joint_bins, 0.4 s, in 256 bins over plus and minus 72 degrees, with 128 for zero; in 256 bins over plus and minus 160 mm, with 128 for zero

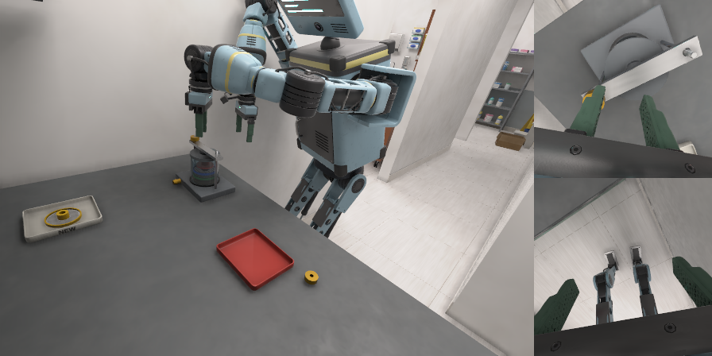R joints 160 -4 -147 122 -40 29 -115, 359 -71 118, 0 0 -100, 0 -100 0, 110. L joints 110 16 -83 72 89 -98 -149, 563 76 187, 0 1 -100, 43 90 1, 42. Torso joints 465. Base. Camera 748 882 461, -43 -78 -46, -90 42 12

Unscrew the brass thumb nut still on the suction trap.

128 128 128 128 128 128 128 255 129 115 127 112 128 129 113 97 128 128 128 128
